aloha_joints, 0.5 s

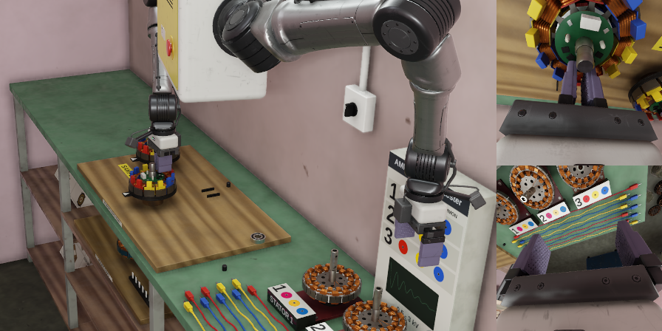R joints -43 121 -12 126 72 -30 56, 301 -447 1135, 0 0 -100, 0 -100 0, 94. L joints -30 77 -68 114 -15 -36 110, -34 427 922, 0 0 -100, -23 97 0, 10. Torso joints 619. Base. Camera -350 -1648 1893, 24 88 -42, 97 -24 4
[-0.531, 1.349, -1.182, 1.993, -0.258, -0.627, 1.928, 0.11, -0.747, 2.110, -0.204, 2.195, 1.252, -0.528, 0.975, 1.00, 0.619, 0.000, 0.000, 0.000]

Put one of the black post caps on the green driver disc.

[-0.530, 1.346, -1.181, 1.989, -0.256, -0.624, 1.926, 0.27, -0.747, 2.110, -0.204, 2.195, 1.252, -0.528, 0.975, 1.00, 0.619, 0.000, 0.000, 0.000]
